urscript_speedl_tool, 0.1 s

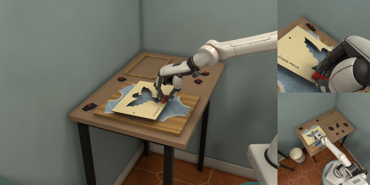R 99 677 1159, -18 98 6, -88 -19 43, 6, tips 21 52 176, 33 79 178, 9 80 178, -14 61 79, -31 59 72. Base. Camera 745, -1 49 87, 100 3 0

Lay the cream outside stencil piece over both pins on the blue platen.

speedl(in_tool([0.003, 0.007, 0.008, -0.05, -0.02, 0.00]), a=5)
rq_move(255)
set_thumb([0.000, 0.000, 0.000])
set_index([0.000, 0.000, 0.000])
set_middle([0.000, 0.000, 0.000])
set_ring([0.000, 0.000, 0.000])
set_little([0.000, 0.000, 0.000])
set_base([0.000, 0.000, 0.00])
